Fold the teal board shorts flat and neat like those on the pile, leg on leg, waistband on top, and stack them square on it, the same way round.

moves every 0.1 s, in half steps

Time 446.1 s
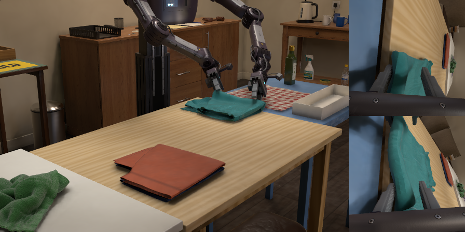C518 R547640758514539409464416459037e475572768 L582640727477551417464416459046e594565850

hold
R497498500499500498493 L497498503499500498493
R497498500
R498498501500500500493 L498498501500500500493
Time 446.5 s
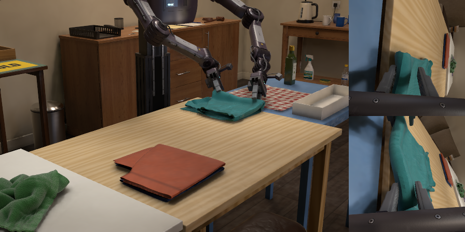C518 R547640758514538409464416459024e475572768 L582640727477550417464416459033e594565850

hold
R497500500500500500493 L497496500500500500493
hold
R496498501500500500493 L498498501500500500493
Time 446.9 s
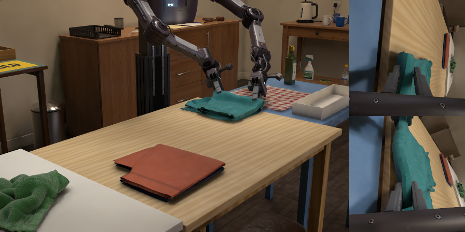C518 R547640758514539409464416459013e475572768 L582640727477551417464416459019e594565850

hold
R498498501500500500495 L496498501500500500493
hold
R497498500500500500495 L498498501499500498496
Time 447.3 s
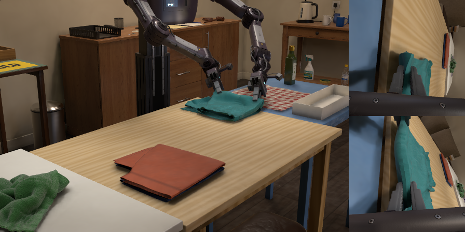C518 R547640758514539409464416459013e475572768 L582640727476550417464416459009e594565850

R497498500500500500504 L498498501
L498498501500500500497
R498498501
R498498504 L498496501
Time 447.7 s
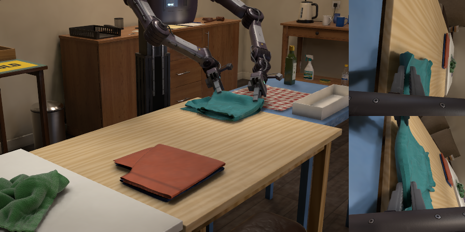C518 R547640758514539409464416459013e475572768 L582640727476550417464416459008e594565850

L500498503
R501498504 L501498504
R501500504 L500498506
R501500504 L500496506
